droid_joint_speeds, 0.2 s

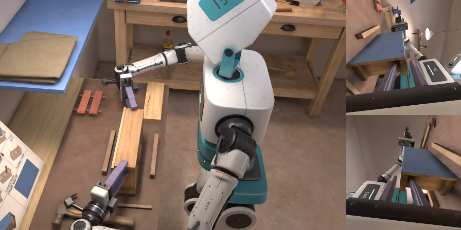R joints 44 51 -57 85 -25 81 -8, 389 -103 1001, -32 95 0, -1 0 -100, 42. L joints 34 51 -37 77 148 -98 -5, 388 193 1002, -33 -94 0, -1 0 100, 42. Torso joints 371. Base. Camera 250 1005 1974, -1 -75 -66, -100 -4 6

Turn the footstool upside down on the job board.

[-0.43, 0.44, 0.18, 0.61, 0.17, -0.75, -0.15, 0.67, -0.60, 0.44, 0.30, 0.61, 0.22, 0.74, -0.10, 0.67, 0.000, 0.000, 0.000, 0.00]
